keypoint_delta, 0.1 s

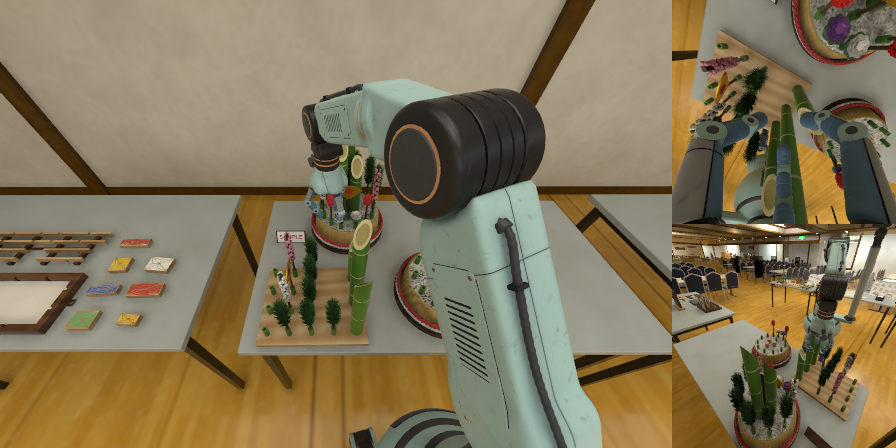R -14 487 494, 4 100 -5, 100 -4 -1, 44, tips 0 -30 146, 26 15 147, -26 15 147. Base. Camera 817, 0 73 68, 100 0 0

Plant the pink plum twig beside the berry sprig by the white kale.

R446510500495500502504500502t500499500i500500500m499500500
